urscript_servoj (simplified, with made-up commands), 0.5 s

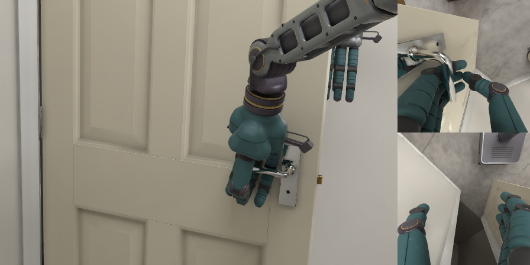R joints 27 15 0 111 -24 47 -101, 521 -504 1150, 0 0 -100, 0 100 0, 202, tips 0 -119 232, 37 116 235, 0 116 235, -37 116 235. L joints 44 61 53 102 -72 46 -55, 722 148 964, 15 -31 -94, 17 94 -28, 0, tips 0 10 228, 37 -4 232, 0 -14 235, -37 -8 232. Torso joints 228. Camera 568 1328 1356, 22 -95 -21, -97 -23 5
right: servoj([0.4685, 0.2533, 0.0032, 1.9458, -0.4269, 0.8272, -1.7626])
right: rq_move(0)
right: set_thumb([0.000, -0.119, 0.232])
right: set_index([0.037, 0.116, 0.235])
right: set_middle([0.000, 0.116, 0.235])
right: set_ring([-0.037, 0.116, 0.235])
left: servoj([0.7733, 1.0709, 0.9235, 1.7865, -1.2627, 0.8115, -0.9683])
left: rq_move(255)
left: set_thumb([0.000, 0.010, 0.228])
left: set_index([0.037, -0.004, 0.232])
left: set_middle([0.000, -0.014, 0.235])
left: set_ring([-0.037, -0.008, 0.232])
set_torso([0.228])

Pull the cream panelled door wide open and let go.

right: servoj([0.4671, 0.2545, 0.0027, 1.9471, -0.4299, 0.8245, -1.7594])
left: servoj([1.0061, 1.1277, 1.0607, 1.6781, -1.2171, 0.7635, -1.5161])
left: set_thumb([0.000, 0.000, 0.223])
left: set_index([0.037, -0.002, 0.231])
left: set_middle([0.000, -0.004, 0.231])
left: set_ring([-0.037, -0.005, 0.231])
